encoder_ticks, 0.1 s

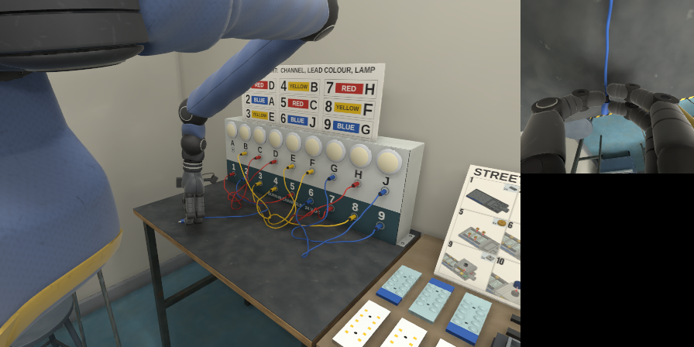R joints 98 16 -126 107 -51 2 -45, 634 18 34, -9 8 -99, -72 -69 0, 1, tips 0 -14 159, 15 8 159, -15 12 160. Torso joints 778. Base. Camera -148 -495 511, 89 31 -33, 32 -95 -1
3159,2228,615,3268,1467,2075,1532,1,0,-14,159,15,8,159,-15,12,160,778,0,0,2048

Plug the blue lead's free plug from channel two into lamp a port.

3180,2217,623,3239,1459,2115,1523,0,0,-9,156,15,6,158,-15,7,158,777,0,0,2048
